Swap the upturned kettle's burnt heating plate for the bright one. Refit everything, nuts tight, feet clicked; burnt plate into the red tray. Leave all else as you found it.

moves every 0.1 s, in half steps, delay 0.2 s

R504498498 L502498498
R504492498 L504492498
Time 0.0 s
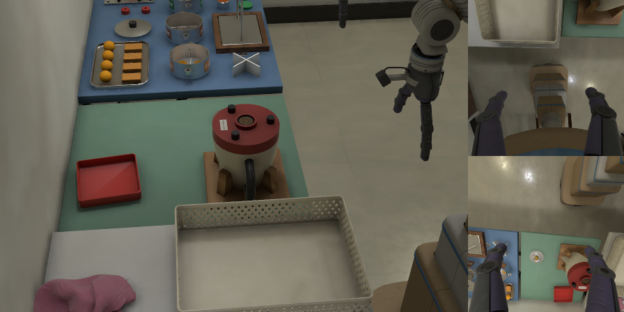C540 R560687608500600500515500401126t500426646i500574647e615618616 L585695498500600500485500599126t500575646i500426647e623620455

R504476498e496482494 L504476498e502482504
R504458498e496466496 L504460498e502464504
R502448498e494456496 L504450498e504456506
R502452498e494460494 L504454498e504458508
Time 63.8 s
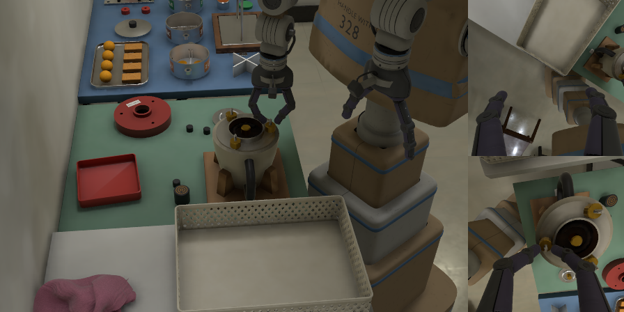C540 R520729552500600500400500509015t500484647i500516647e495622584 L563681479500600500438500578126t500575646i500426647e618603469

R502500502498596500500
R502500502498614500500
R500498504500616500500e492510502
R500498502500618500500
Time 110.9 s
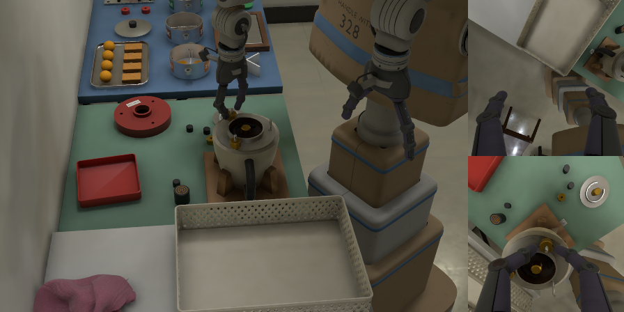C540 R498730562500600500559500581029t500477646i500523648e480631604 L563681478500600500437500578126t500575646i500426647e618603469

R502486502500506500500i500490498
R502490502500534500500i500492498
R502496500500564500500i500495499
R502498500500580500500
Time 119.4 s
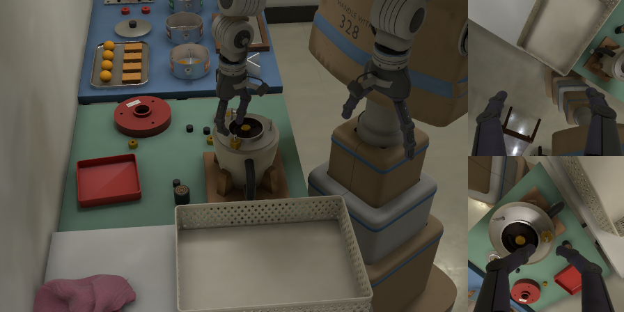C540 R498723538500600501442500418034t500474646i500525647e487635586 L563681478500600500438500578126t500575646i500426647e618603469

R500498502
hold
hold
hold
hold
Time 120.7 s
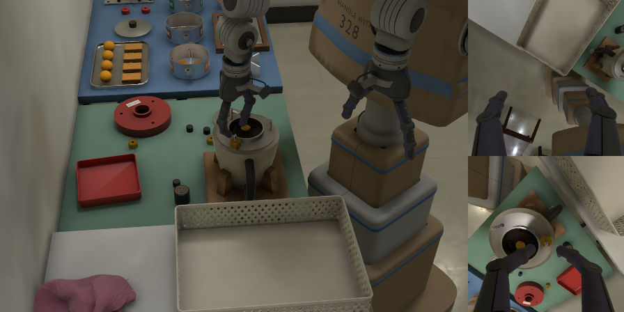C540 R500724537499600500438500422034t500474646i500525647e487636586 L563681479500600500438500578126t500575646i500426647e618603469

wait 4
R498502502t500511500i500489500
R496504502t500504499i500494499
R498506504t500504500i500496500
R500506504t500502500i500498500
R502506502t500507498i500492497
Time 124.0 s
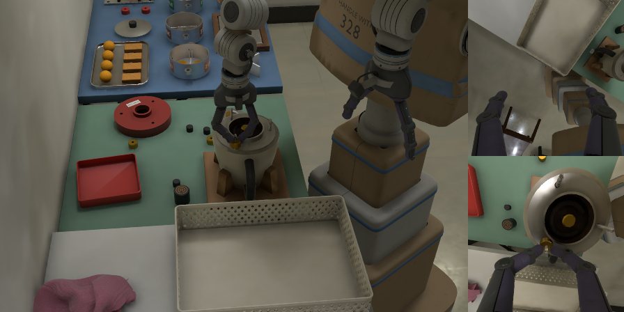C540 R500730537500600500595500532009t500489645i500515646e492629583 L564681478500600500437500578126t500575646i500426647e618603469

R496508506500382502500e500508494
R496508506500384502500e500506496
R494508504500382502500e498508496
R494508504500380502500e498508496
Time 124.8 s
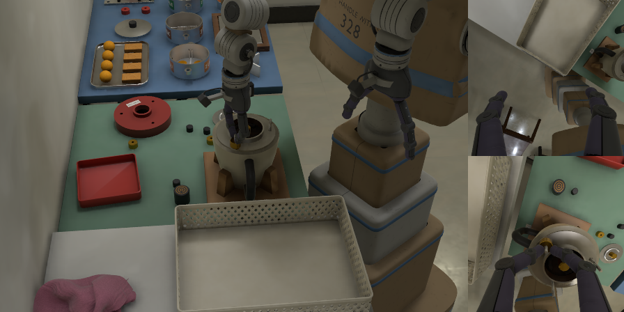C540 R500730537501600500450500586008t500489644i500514645e492629582 L564681479500600500438500578126t500575646i500426647e618603469

R496508500498380502500e502502496
R498508500500378500500
R498506500500390500500
R500498500500430500500
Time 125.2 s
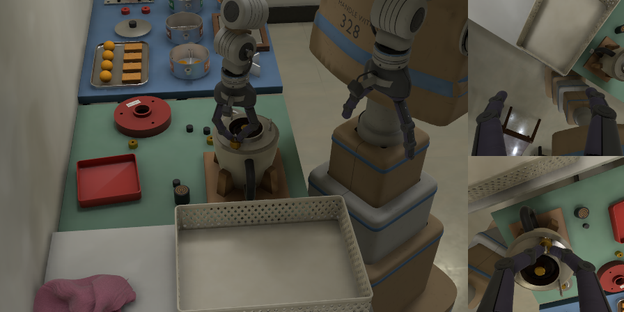C540 R500730537500600500401500516008t500488644i500513645e493628583 L563681479500600500438500578126t500575646i500426647e618603469

R500488500498482500500
R502488500498544502500
R502488502500594502500
R502492502500614500500t500506498i500496499
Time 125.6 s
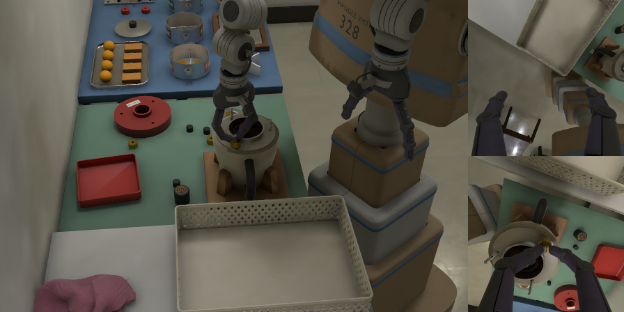C540 R499730537501600500406501466008t500487645i500512645e495626582 L563681478500600500437500578126t500575646i500426647e618603469

R500494502500618500500t500499501i500505502
R500496502500620500500t500498501i500506502
R502498502500620502500
R502498502500616502500t500497501i500504502e492518500
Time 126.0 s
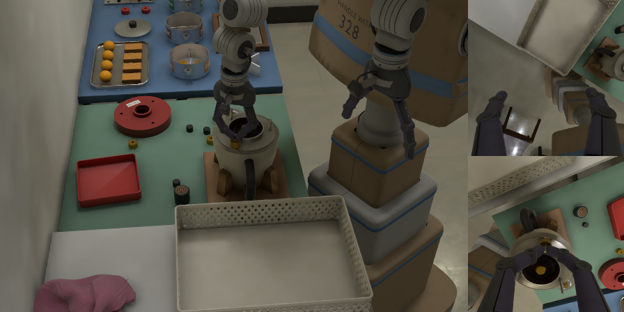C540 R499729537500600500409500541002t500489645i500508644e491629584 L563681479500600500438500578126t500575646i500426647e618603469

R502498504500616500500
R502498502500594500500
R500498502500546500500
hold
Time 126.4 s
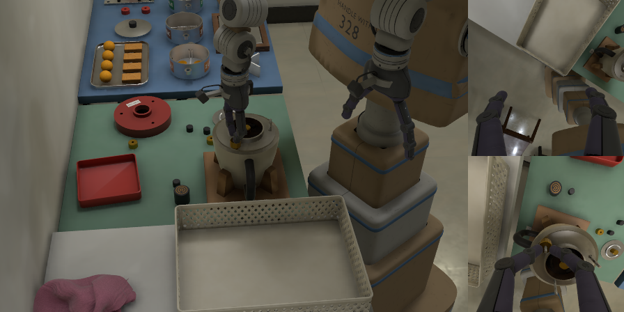C540 R499729537500600500476500597011t500486646i500514647e489633585 L563681478500600500438500578126t500575646i500426647e618603469

R502498502500500500500
hold
R502498502500502500500
R502498502500526500500
R504496504500560500500
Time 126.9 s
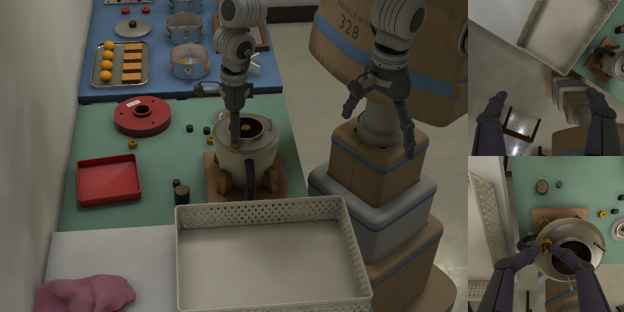C540 R499729537500600500496500600012t500485646i500514647e488635585 L563681479500600500438500578126t500575646i500426647e618603469

R506498504500588500500
R504498502500606500500
R502498502500616500500e498510498
R500498502500616500500e502498498
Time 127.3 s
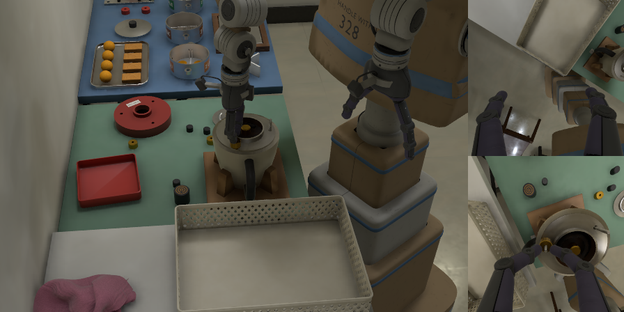C540 R500729537500600500527500596012t500485646i500514647e487637585 L563681479500600500438500578126t500575646i500426647e618603469

R502498502500616500500e502498498
R502498502500618500500
R502498502500620500500e502498498
R500498502500618500500
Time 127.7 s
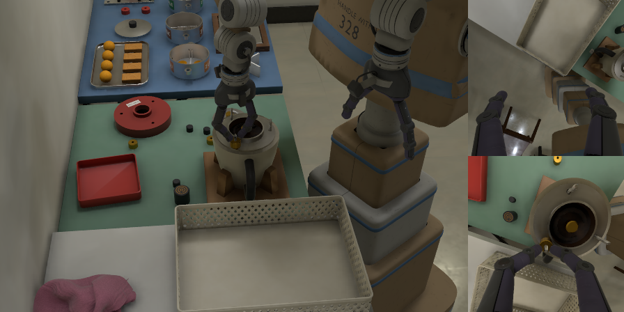C540 R500729537500600500595500532012t500485646i500514647e487638585 L563681479500600500438500578126t500575646i500426647e618603469

R500496502500618500500e500502498
R502498502500618500500e502500496
R502498502500620500500e502502496
R502498502500618500500e500500500
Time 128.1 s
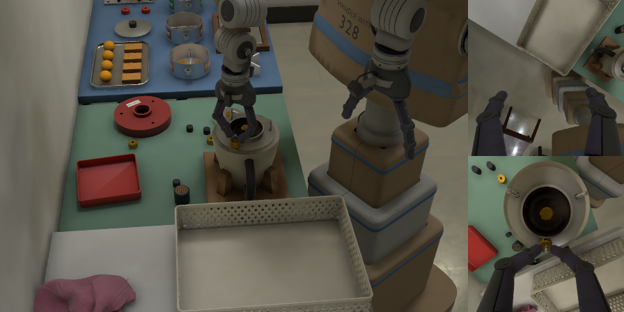C540 R500729537500600500590500456012t500485646i500514647e486638585 L563681479500600500438500578126t500575646i500426647e618603469

R500496502500618500500e500500500
R500496502500620500500e500500500
R502498504500620500500
R502498502500618500500
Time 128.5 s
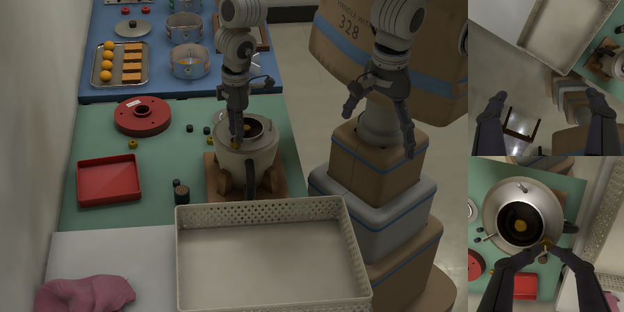C540 R500729537500600500511500401012t500485646i500514647e487638585 L563681479500600500438500578126t500575646i500426647e618603469

R500498502500582500500
R500498504500536500500
hold
hold
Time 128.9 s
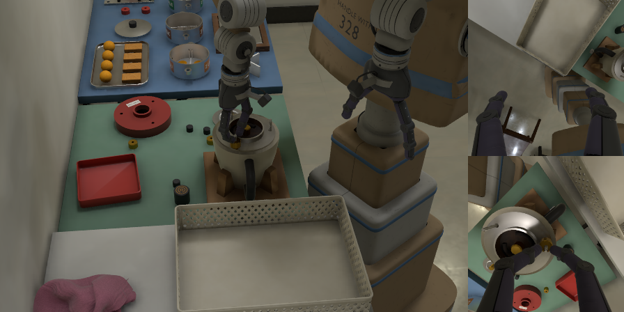C540 R500729537500600500437500422012t500485646i500514647e485641585 L563681479500600500437500578126t500575646i500426647e618603469

R502508502
R502518502500492502500e502506494
R502514502500450502500e506496492
R504508504500406500500e506492494
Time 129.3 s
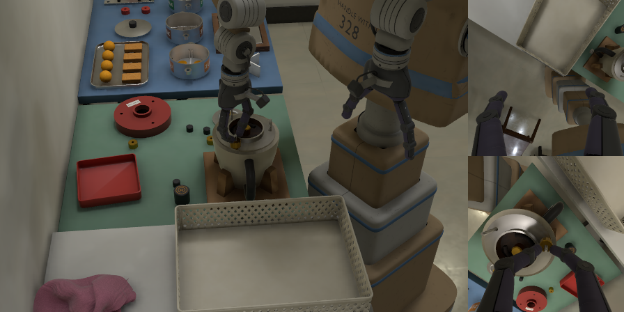C540 R500730537500600500435500424012t500485646i500514647e485642585 L563681479500600500438500578126t500575646i500426647e618603469

R504508504500384498500i500501501e506488496
R504508504502382498500t500501500e510484493
R504508504502380500500i500502502e512484491
R502508504502380500500e510486493
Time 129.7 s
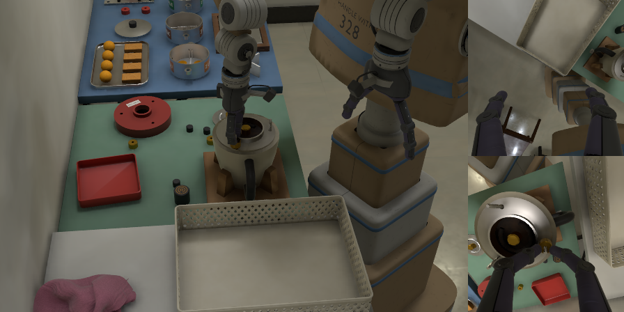C540 R500730537500600499486499401011t500485646i500513645e486638585 L563681479500600500438500578126t500575646i500426647e618603469

R502508504502380500500e510486493
R502508504500380500500e512484493
R502508506500378500500i500503503
R500508506502380500500
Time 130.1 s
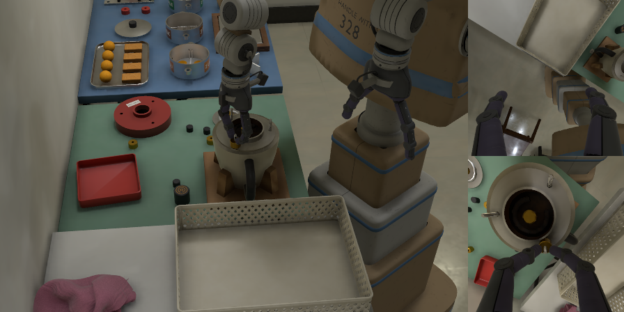C540 R500730537500600500568500427011t500485646i500513645e489634584 L564681479500600500438500578126t500575646i500426647e618603469

R500508504502380500500
R500508504500380500500
R500508504500380502500i500504503e506498494
R500508504500380502500e500508494
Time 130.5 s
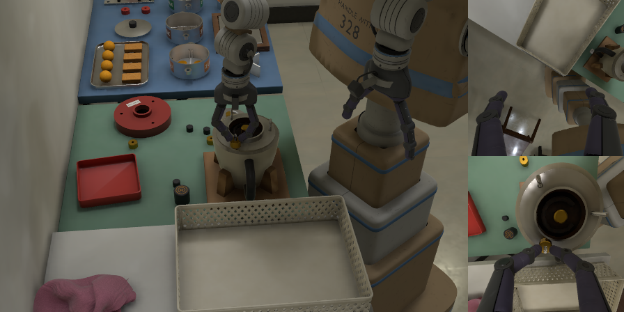C540 R500730537500600500600500507011t500485646i500513646e492629583 L564681478500600500437500578126t500575646i500426647e618603469

R500510504500378500500e500506494
R500510504500380500500e498508496
R500510504500378502500i500504503e498510496
R500510504500380502500e500508496
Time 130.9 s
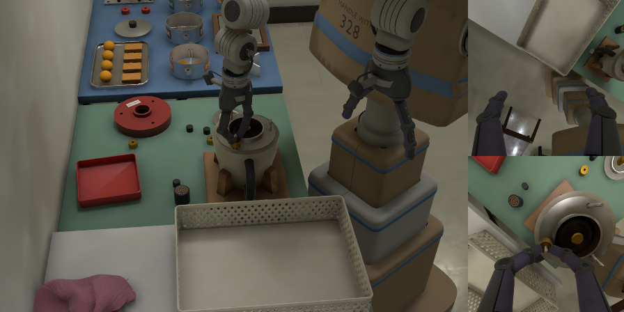C540 R500730537500600500557500582011t500486646i500514646e493628583 L563681479500600500438500578126t500575646i500426647e618603469

R500510502498382500500t500500499e498508498
R500510502498382500500e498506498
R500510502500378500500i500504503e496510498
R502510502500378500500e496512496
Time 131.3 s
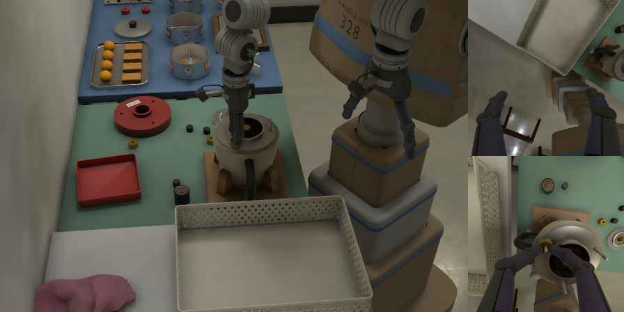C540 R500730537500600500472500596011t500486646i500514646e493628583 L564681479500600500438500578126t500575646i500426647e618603469

R502508502500378498500i500505503e496508498
R502508502500378498500t500500501
R504508502498382498500i500506503
R504508502498390498500
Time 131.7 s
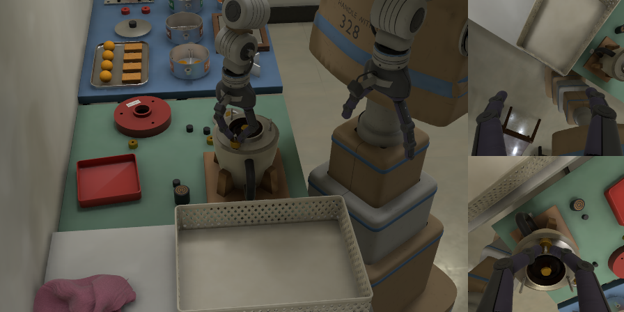C540 R500730537499600501412499548011t500486645i500513646e493628582 L563681479500600500438500578126t500575646i500426647e618603469

R504498502500428498500
R504490502500480500500
R502490500500542500500
R502492502500592500500i500499499
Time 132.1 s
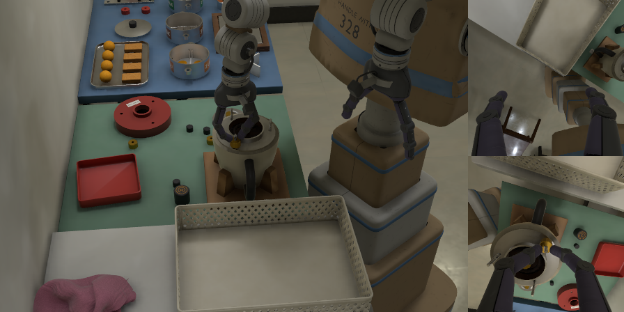C540 R500730537499600500405499469011t500486646i500514647e495625582 L563681479500600500438500578126t500575646i500426647e618603469

R502496504498614500500i500496498
R500498504498618500500
R500498502500620500500
R502498500500618500500
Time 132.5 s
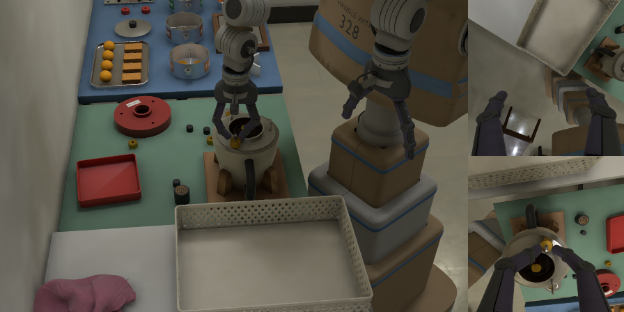C540 R500729537499600500400499509015t500486646i500518648e493627583 L563681478500600500437500578126t500575646i500426647e618603469

R502498502500616500500e490518501
R502498504500618500500
R502498502500618500500
R500498502500618500500
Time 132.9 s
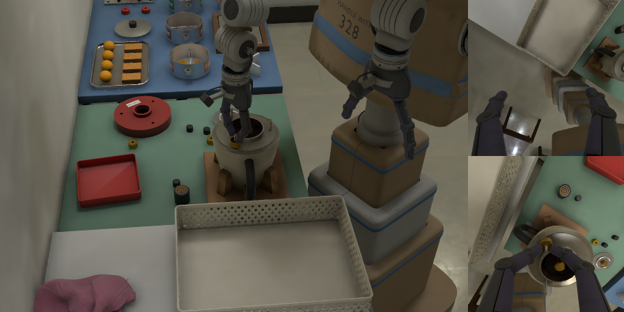C540 R500729537500600500455500589012t500486646i500515647e490632584 L563681478500600500438500578126t500575646i500426647e618603469

R502498502500616500500e496512500
R502498502500616500500
R502498502500616500500
R500498504500618500500e494512502
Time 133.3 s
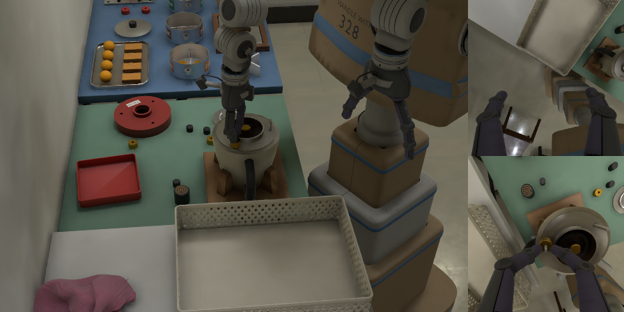C540 R500729537500600500542500591012t500486646i500515647e488635585 L563681479500600500438500578126t500575646i500426647e618603469

R502498504500616500500e500502498
R502498502500616502500e502502496
R502498502500616500500e502502496
R502498502500620500500e500502498
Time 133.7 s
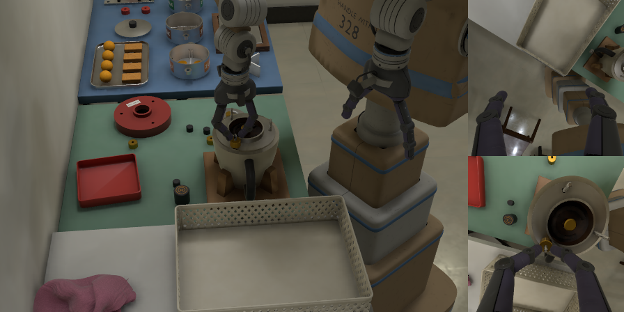C540 R500729537500600500597500524012t500486646i500515647e486638585 L563681479500600500438500578126t500575646i500426647e618603469

R500498502500620500500e502498498
R502498502500618500500e500500500
R502496502500620500500e500500500
R502498502500618500500
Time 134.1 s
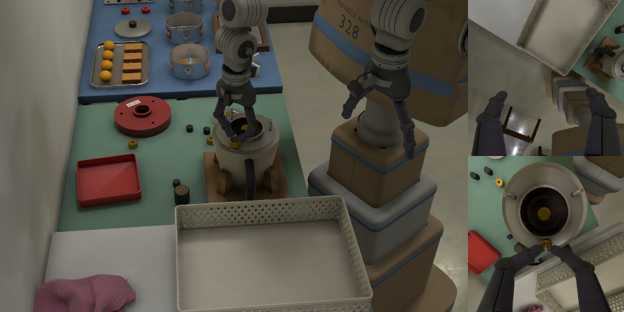C540 R500729537500600500581500441012t500486646i500515647e487638585 L563681479500600500438500578126t500575646i500426647e618603469

R500498502498620500500e500504498
R500498502498618500500
R502498502500618500500e496512500
R502498504500612500500e498506500
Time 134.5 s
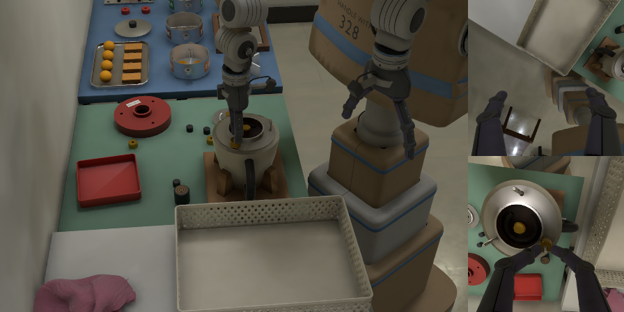C540 R500729537500600500504500400012t500486646i500515647e486638585 L563681478500600500438500578126t500575646i500426647e618603469

R502498502500568500500
hold
hold
hold
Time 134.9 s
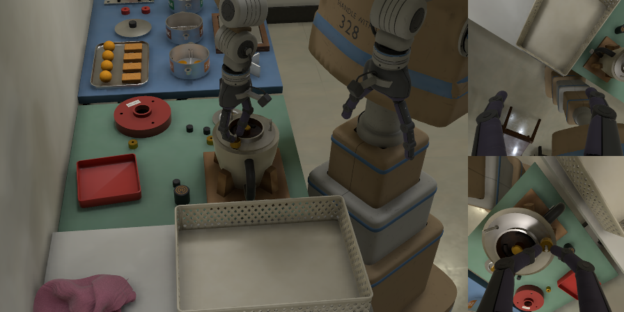C540 R500729537500600500435500424012t500486646i500515647e486639585 L563681479500600500438500578126t500575646i500426647e618603469

R500506504
R500516504500492500500
R500512502500452500500
R502508504500406500500
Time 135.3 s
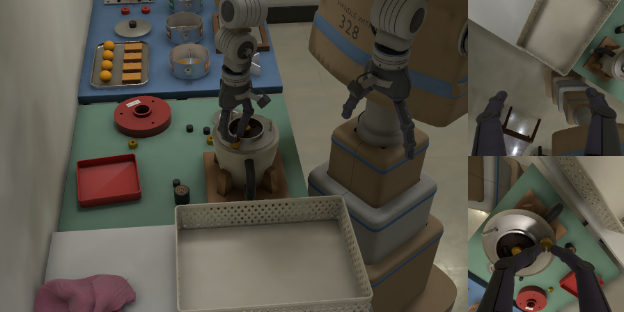C540 R500729537500600500435500424012t500486646i500515647e486640585 L563681479500600500438500578126t500575646i500426647e618603469

R502508504500386500500e508482496
R502508504502382500500
R502508504502380500500
R502508504502380500500
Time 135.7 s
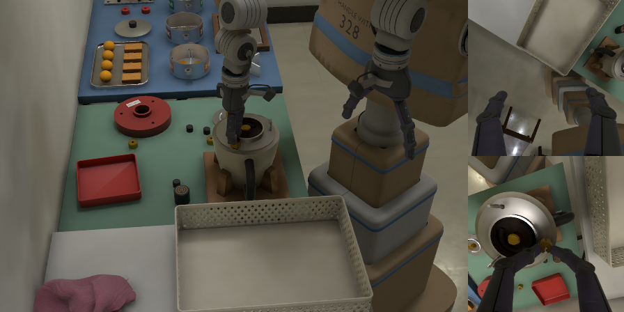C540 R500730537499600499476499403011t500485646i500513646e487637585 L563681479500600500438500578126t500575646i500426647e618603469

R500508506500380500500e514480493
R500508506500378500500i500502502e514480493
R500508504502380500500e514486491
R500508504502380500500e515488489
